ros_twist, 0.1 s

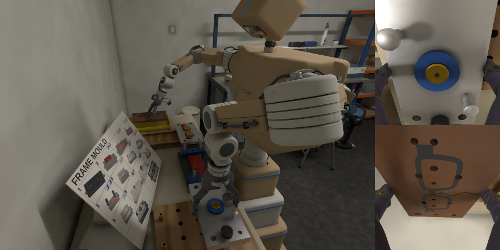R 458 -489 70, 51 -1 -86, 1 100 0, 112, tips 0 -65 147, 0 64 147. L 297 280 94, 0 0 -100, 100 0 0, 113, tips 0 64 147, 0 -65 147. Base. Camera 469 675 605, -19 -86 -47, -98 21 0

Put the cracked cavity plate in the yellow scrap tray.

right_twist: {linear: {x: -0.004, y: -0.006, z: -0.017}, angular: {x: 0.00, y: 0.00, z: 0.00}}
right_gripper: {position: 0.098}
right_thumb: {thumb_x: 0.000, thumb_y: 0.000, thumb_z: 0.000}
right_index: {index_x: 0.000, index_y: 0.000, index_z: 0.000}
left_twist: {linear: {x: 0.000, y: 0.000, z: 0.000}, angular: {x: 0.00, y: 0.00, z: 0.00}}
left_gripper: {position: 0.098}
left_thumb: {thumb_x: 0.000, thumb_y: 0.000, thumb_z: 0.000}
left_index: {index_x: 0.000, index_y: 0.000, index_z: 0.000}
cmd_vel: {linear: {x: 0.000, y: 0.000}, angular: {z: 0.00}}
